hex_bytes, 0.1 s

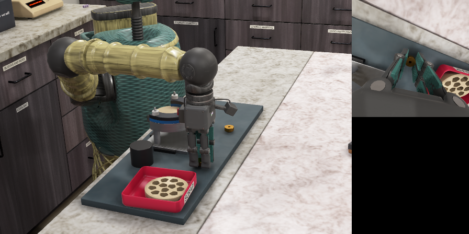R 31 636 1212, 0 100 0, -31 0 -95, 21. Camera 1700, -2 40 92, 100 5 0

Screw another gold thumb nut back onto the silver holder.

7FF7FF744801800677FD7
